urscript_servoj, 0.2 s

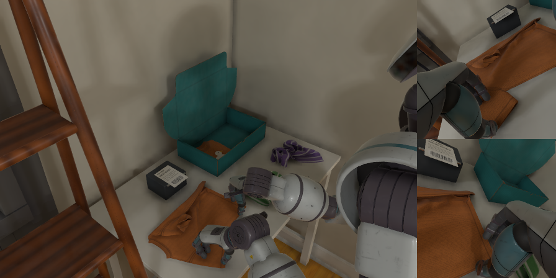R joints 31 4 -42 114 -30 -108 66, 559 16 23, 3 -2 -100, 80 -59 4, 46, tips 21 25 153, 30 91 154, 6 91 154. L joints 4 21 -6 136 1 -81 29, 475 243 24, 3 -1 -100, -98 -19 -3, 44, tips 21 -26 153, 30 -90 154, 6 -90 154. Torso joints 496. Base. Camera 7 776 999, 55 -60 -58, -74 -67 -1
servoj([0.5460, 0.0655, -0.7406, 1.9942, -0.5267, -1.8860, 1.1579]) # right
rq_move(156) # right
set_thumb([0.021, 0.025, 0.153]) # right
set_index([0.030, 0.091, 0.154]) # right
set_middle([0.006, 0.091, 0.154]) # right
servoj([0.0710, 0.3599, -0.0966, 2.3814, 0.0157, -1.4156, 0.5058]) # left
rq_move(161) # left
set_thumb([0.021, -0.026, 0.153]) # left
set_index([0.030, -0.090, 0.154]) # left
set_middle([0.006, -0.090, 0.154]) # left
set_torso([0.496])
set_base([0.000, 0.000, 0.0000])

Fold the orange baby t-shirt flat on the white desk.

servoj([0.5446, 0.0659, -0.7404, 1.9920, -0.5268, -1.8829, 1.1594]) # right
rq_move(155) # right
set_thumb([0.021, 0.024, 0.153]) # right
set_middle([0.006, 0.091, 0.155]) # right
servoj([0.0694, 0.3594, -0.0972, 2.3786, 0.0146, -1.4115, 0.5060]) # left
rq_move(160) # left
set_index([0.030, -0.089, 0.154]) # left
set_base([0.000, 0.000, -0.0001])
